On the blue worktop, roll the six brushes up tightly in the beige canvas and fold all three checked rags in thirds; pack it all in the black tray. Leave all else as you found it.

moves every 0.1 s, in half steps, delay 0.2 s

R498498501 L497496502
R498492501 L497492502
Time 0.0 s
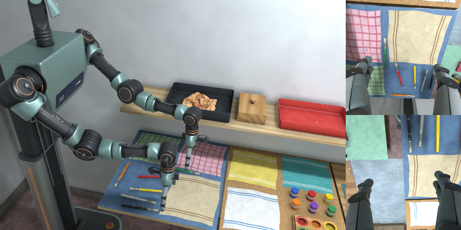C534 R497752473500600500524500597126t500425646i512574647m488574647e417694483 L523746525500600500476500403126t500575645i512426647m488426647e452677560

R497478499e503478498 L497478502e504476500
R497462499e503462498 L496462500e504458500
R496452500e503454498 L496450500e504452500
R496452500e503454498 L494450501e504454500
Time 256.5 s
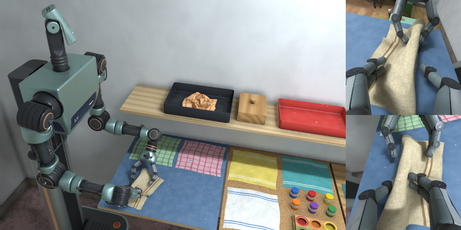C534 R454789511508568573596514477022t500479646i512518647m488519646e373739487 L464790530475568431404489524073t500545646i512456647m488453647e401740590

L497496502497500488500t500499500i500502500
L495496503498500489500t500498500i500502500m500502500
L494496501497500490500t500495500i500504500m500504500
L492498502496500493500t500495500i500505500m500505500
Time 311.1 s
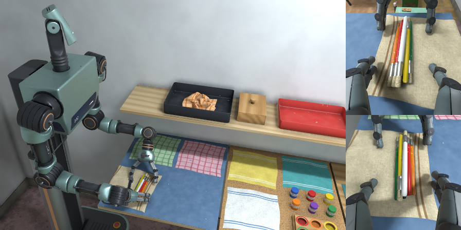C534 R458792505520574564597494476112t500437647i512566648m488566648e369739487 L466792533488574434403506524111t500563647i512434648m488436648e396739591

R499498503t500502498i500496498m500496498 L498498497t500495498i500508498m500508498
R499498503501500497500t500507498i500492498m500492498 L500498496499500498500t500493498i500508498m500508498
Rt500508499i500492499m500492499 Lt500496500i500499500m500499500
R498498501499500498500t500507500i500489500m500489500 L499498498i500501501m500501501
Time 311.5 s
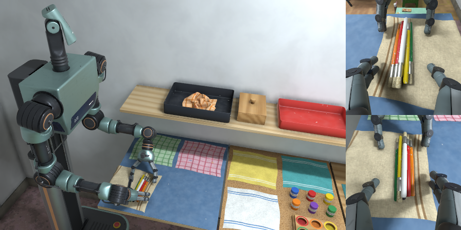C534 R458792506521574564597493476105t500439646i512562647m488562647e369739488 L465791533489574434403507524100t500559646i512441647m488442647e395739590

Rt500506500i500495500m500495500 L499498498499500498500t500502500i500504500m500504500
R499498503499500498500t500505500i500495500m500495500 Lt500494500i500509500m500509500
Rt500505500i500496500m500496500 L500500500501500497500t500491499i500510499m500510499
R500500500499500498500t500506500i500495500m500495500 Lt500497500i500501500m500501500
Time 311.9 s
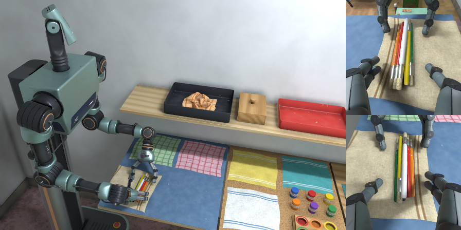C534 R458791506522574563597492476087t500448646i512552647m488552647e369739489 L466791532489574434403508524095t500557646i512445647m488445647e395739590

Ri500495500m500495500 L500498500499500498500t500496500i500502500m500502500
R498500501501500497500i500495500m500495500 Lt500499500i500505500m500505500
Rt500500499i500495500m500495500 L498500501499500498500t500491500i500505500m500505500
Rt500504500i500495500m500495500 Lt500490500i500508500m500508500
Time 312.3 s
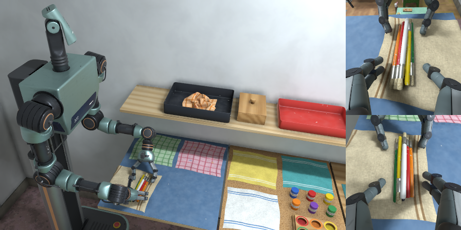C534 R458792506523574563597491476076t500454646i512547647m488547647e369739489 L466791532490574434403509524083t500551646i512450647m488450647e395739590

R497500499499500498500t500501500i500495500m500495500 Li500505500m500505500
Rt500506500i500495500m500495500 L498500501t500494500i500505500m500505500
R500500500i500495500m500495500 L500502500501500497500i500505500m500505500
Ri500495500m500495500 Lt500496500i500505500m500505500
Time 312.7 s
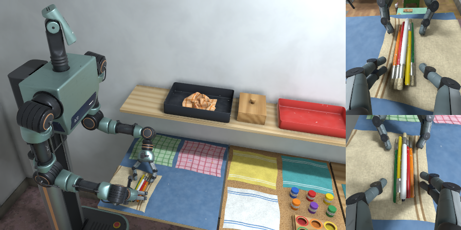C534 R458792506524574563597490476068t500456646i512541647m488542647e368739489 L466791532491574433403510524066t500541646i512457647m488458647e395739590

R500500500499500498500t500505500i500495500m500495500 L497500499499500498500t500496500i500505500m500505500
Rt500505500i500495500m500495500 Lt500495500i500505500m500505500
R498500501499500498500t500505500i500496500m500495500 L498500501499498498500i500505500m500505500
R498502501501500497500t500505500i500495500m500495500 Lt500495500i500505500m500505500
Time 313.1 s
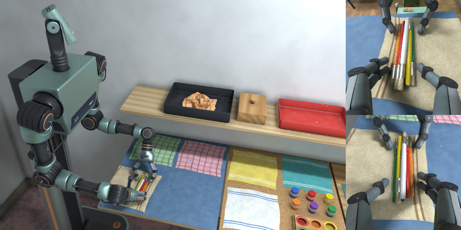C534 R459792506524574563597489476057t500462645i512536647m488536647e368739489 L466792532492574433404511524057t500537646i512463647m488463647e394739590

Rt500502500i500499500m500499500 L498502501501500497500i500505500m500504500
R498502501499500498500t500504499i500497499m500497499 Lt500496499i500503499
R498502501498500497500t500507499i500495499m500495499 L498502501499500498500t500492498i500505499m500505499
Rt500505499i500496499m500496499 L498502501498500497500t500494499
